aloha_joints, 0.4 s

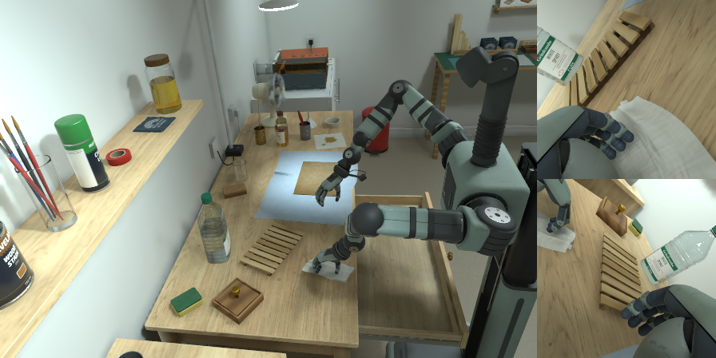R joints 131 45 18 113 3 3 -69, 509 -217 904, 7 5 -100, 80 60 9, 58, tips 12 4 105, 17 75 106, 4 75 105, -11 75 102. L joints 102 10 43 104 34 34 -18, 495 41 793, 0 0 -100, -97 25 0, 51, tips 13 -7 104, 18 -71 105, 3 -71 105, -10 -71 102. Torso joints 726. Base. Camera 385 1050 1858, 23 -81 -54, -97 -21 -10
[1.780, 0.174, 0.753, 1.808, 0.585, 0.590, -0.313, 0.63, 0.013, -0.007, 0.104, 0.018, -0.071, 0.105, 0.003, -0.071, 0.105, -0.010, -0.071, 0.102, 2.285, 0.781, 0.312, 1.975, 0.061, 0.061, -1.207, 0.72, 0.012, 0.004, 0.105, 0.017, 0.075, 0.106, 0.004, 0.075, 0.105, -0.011, 0.075, 0.102, 0.726, 0.000, 0.000, 0.000]

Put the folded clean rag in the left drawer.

[1.772, 0.172, 0.749, 1.801, 0.580, 0.585, -0.317, 0.54, 0.013, -0.016, 0.104, 0.017, -0.067, 0.105, 0.003, -0.069, 0.105, -0.010, -0.065, 0.102, 2.283, 0.779, 0.313, 1.971, 0.061, 0.058, -1.205, 0.72, 0.013, 0.004, 0.105, 0.017, 0.075, 0.106, 0.003, 0.075, 0.105, -0.011, 0.076, 0.102, 0.726, 0.000, 0.000, 0.000]
